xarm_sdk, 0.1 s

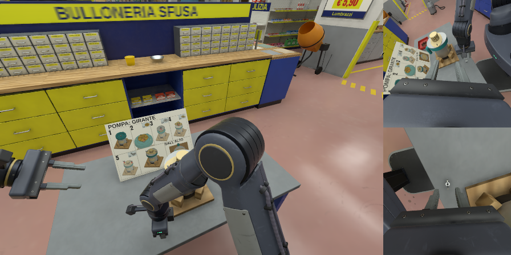R 350 10 68, 0 0 -100, 99 -11 0, 40. L 423 211 348, 9 -86 -51, -91 15 -40, 40. Camera 57 -21 740, 78 -21 -60, -26 -97 0
right.set_servo_cartesian([350.2, 10.3, 68.4, -179.8, 0.1, 83.5])
right.set_gripper_position(309)
left.set_servo_cartesian([423.1, 210.7, 348.3, -142.1, -49.8, -129.9])
left.set_gripper_position(311)

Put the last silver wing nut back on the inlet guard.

right.set_servo_cartesian([349.8, 10.3, 54.8, -179.9, -0.1, 83.4])
left.set_servo_cartesian([423.1, 210.6, 348.2, -142.1, -49.7, -129.9])
